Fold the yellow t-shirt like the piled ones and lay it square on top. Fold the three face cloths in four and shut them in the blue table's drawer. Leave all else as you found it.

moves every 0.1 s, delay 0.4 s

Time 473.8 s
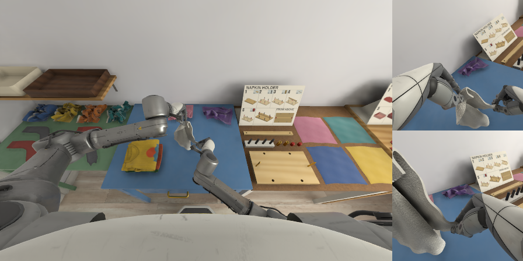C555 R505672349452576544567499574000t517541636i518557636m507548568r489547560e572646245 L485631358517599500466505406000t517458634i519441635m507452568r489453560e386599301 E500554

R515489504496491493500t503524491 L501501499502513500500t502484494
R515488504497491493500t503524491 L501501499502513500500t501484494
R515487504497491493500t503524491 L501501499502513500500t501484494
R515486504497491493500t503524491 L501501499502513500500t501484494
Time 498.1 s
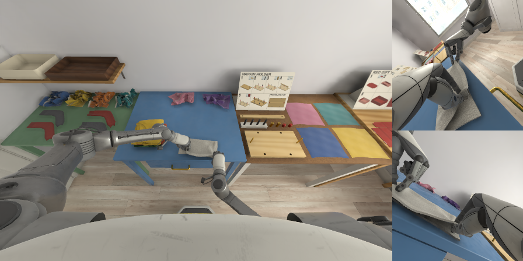C555 R529693341503576565511435575000t517541636i518558636m507548568r489547560e582644229 L484693351515599506402515511000t517458634i518441635m507452568r489453560e394602306 E500554

Rt503523492 L501501499498501504500t501484494
Rt503523492 L502503499497502506500t501484494e512494513
Rt503523492 L502503500496502508500t501484494
Rt503523492 L501503500497502508500t501484494
Rt503523492 L501501500498501505500t501484494
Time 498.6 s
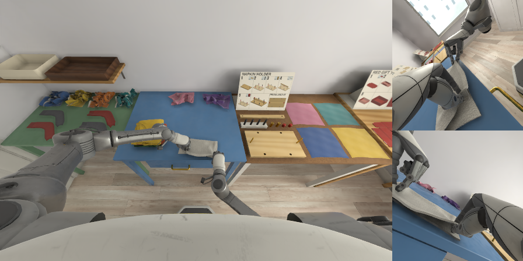C555 R529693341503576565511435576000t517541636i518557636m507548568r489547560e582644229 L484693351515599506402514511000t517458634i518441635m507452568r489453560e394602306 E500554

Rt503523492 L500500499t501484494
Rt503523491 Lt501484494
Rt503523491 Lt501484494
Rt503523492 Lt501484494
